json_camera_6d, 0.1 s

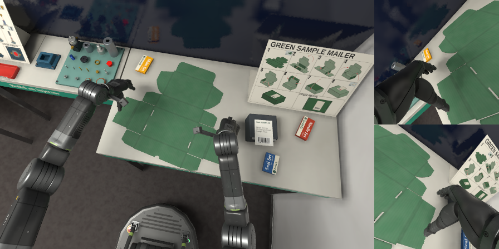R 142 41 860, -2 38 92, 38 -85 36, 96, tips 15 -12 123, 21 106 124, 4 106 125, -13 107 122, -28 104 102. L -272 -117 916, -2 38 92, -38 85 -36, 96, tips 15 12 123, 21 -106 124, 4 -106 125, -13 -107 122, -28 -104 102. Base. Camera 1715, 0 -34 -94
{"right": {"position": [0.142, 0.041, 0.860], "rotation": [-0.926, -0.356, 0.124, 0.376, -0.853, 0.362], "gripper": 0.096, "thumb": [0.015, -0.012, 0.123], "index": [0.021, 0.106, 0.124], "middle": [0.004, 0.106, 0.125], "ring": [-0.013, 0.107, 0.122], "little": [-0.028, 0.104, 0.102]}, "left": {"position": [-0.272, -0.117, 0.916], "rotation": [0.926, 0.358, -0.124, -0.378, 0.852, -0.362], "gripper": 0.096, "thumb": [0.015, 0.012, 0.123], "index": [0.021, -0.106, 0.124], "middle": [0.004, -0.106, 0.125], "ring": [-0.013, -0.107, 0.122], "little": [-0.028, -0.104, 0.102]}, "base": [0.000, 0.000, 0.000]}

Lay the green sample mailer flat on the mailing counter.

{"right": {"position": [0.142, 0.050, 0.888], "rotation": [-0.926, -0.355, 0.125, 0.376, -0.853, 0.363], "gripper": 0.096, "thumb": [0.015, -0.012, 0.123], "index": [0.021, 0.106, 0.124], "middle": [0.004, 0.106, 0.125], "ring": [-0.013, 0.107, 0.122], "little": [-0.028, 0.104, 0.102]}, "left": {"position": [-0.271, -0.106, 0.953], "rotation": [0.926, 0.357, -0.124, -0.378, 0.852, -0.363], "gripper": 0.096, "thumb": [0.015, 0.012, 0.123], "index": [0.021, -0.106, 0.124], "middle": [0.004, -0.106, 0.125], "ring": [-0.013, -0.107, 0.122], "little": [-0.028, -0.104, 0.102]}, "base": [0.000, 0.000, 0.000]}
